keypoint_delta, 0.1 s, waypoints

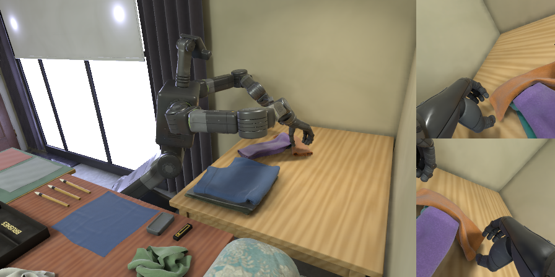R 377 563 1190, 6 100 3, 95 -7 32, 41, tips 15 19 125, 21 74 125, 4 75 125, -12 75 122, -27 77 109. L 325 546 1400, 6 100 2, -93 6 -36, 40, tips 15 -19 125, 21 -74 125, 4 -74 125, -13 -75 122, -28 -76 109. Base. Camera 1413, -3 40 92, 100 7 0

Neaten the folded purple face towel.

R523476506485499496495504495t500500500i500500500m500500500r500500500l500500500 L520486501503499502495500499t500499500i500500500m500500500r500500500l500500500 B500500500
